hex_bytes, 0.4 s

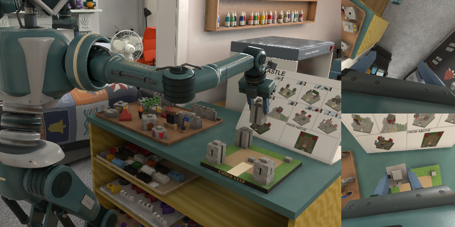R 318 362 1103, 27 91 31, 76 0 -65, 44. L -493 221 1604, 0 100 0, -93 0 38, 110. Base. Camera 1322, 1 33 94, 100 -2 0

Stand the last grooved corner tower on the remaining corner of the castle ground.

6B2C837C27DE7FA84FAA7800800800800800800000800800800
